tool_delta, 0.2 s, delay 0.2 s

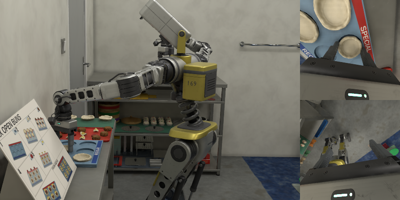R 98 294 2269, 0 100 0, 52 0 85, 110. L -340 540 1531, 0 100 0, -84 0 55, 65. Camera 1429, 1 21 98, 100 -3 0

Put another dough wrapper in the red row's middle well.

R500500500 L500500501500500500520
